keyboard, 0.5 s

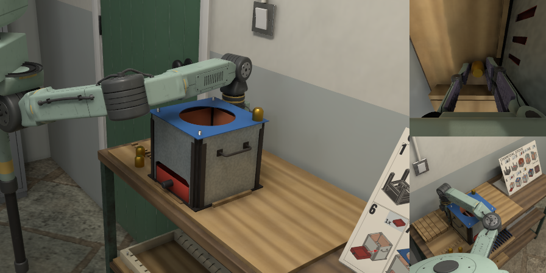R 94 566 1247, 0 100 0, -80 0 -60, 34. Base. Camera 600, 1 39 92, 100 -4 0

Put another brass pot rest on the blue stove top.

> x33
